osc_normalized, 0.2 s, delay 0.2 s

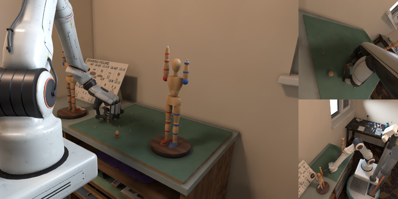R 526 215 23, 0 0 -100, 63 -78 0, 12, tips 24 43 154, 25 90 156, 9 62 105, -14 57 94, -30 56 85. Base. Camera -158 -517 435, 78 56 -29, 59 -81 4

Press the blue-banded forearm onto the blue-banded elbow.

[0.000, 0.000, 0.000, 0.000, 0.000, 0.000, 0.94, 0.000, 0.019, 0.000, 0.000, -0.012, 0.000, 0.000, 0.000, 0.000, 0.000, 0.000, 0.000, 0.000, 0.000, 0.000, 0.000, 0.000, 0.000]
